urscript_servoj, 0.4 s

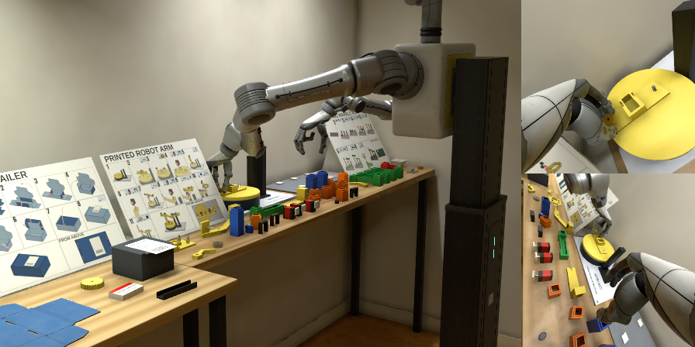R joints 41 48 -55 133 39 -74 41, 528 -86 192, 0 0 -100, 74 67 0, 53, tips 13 16 134, 26 85 136, 7 85 136, -11 44 71. L joints 61 56 -88 99 33 -46 78, 700 241 87, -1 -1 -100, -99 10 1, 23, tips 16 -32 134, 26 -70 135, 7 -72 135, -11 -47 60. Torso joints 804. Base. Camera -760 2057 604, 57 -80 -20, -82 -58 0
servoj([0.7220, 0.8413, -0.9555, 2.3242, 0.6872, -1.2844, 0.7183]) # right
rq_move(125) # right
set_thumb([0.013, 0.016, 0.134]) # right
set_index([0.026, 0.085, 0.136]) # right
set_middle([0.007, 0.085, 0.136]) # right
set_ring([-0.011, 0.044, 0.071]) # right
servoj([1.0592, 0.9846, -1.5400, 1.7202, 0.5731, -0.8004, 1.3598]) # left
rq_move(200) # left
set_thumb([0.016, -0.032, 0.134]) # left
set_index([0.026, -0.070, 0.135]) # left
set_middle([0.007, -0.072, 0.135]) # left
set_ring([-0.011, -0.047, 0.060]) # left
set_torso([0.804])
set_base([0.000, 0.000, 0.0000])

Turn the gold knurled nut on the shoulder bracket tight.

servoj([0.7211, 0.8408, -0.9563, 2.3229, 0.6858, -1.2834, 0.7176]) # right
rq_move(124) # right
set_index([0.026, 0.086, 0.136]) # right
set_middle([0.006, 0.086, 0.136]) # right
set_ring([-0.011, 0.044, 0.070]) # right
servoj([1.0328, 0.7667, -1.4022, 1.6412, 0.6161, -1.5116, 2.0433]) # left
rq_move(205) # left
set_thumb([0.016, -0.033, 0.133]) # left
set_index([0.026, -0.069, 0.135]) # left
set_middle([0.007, -0.069, 0.134]) # left
set_base([0.000, 0.000, 0.0006])
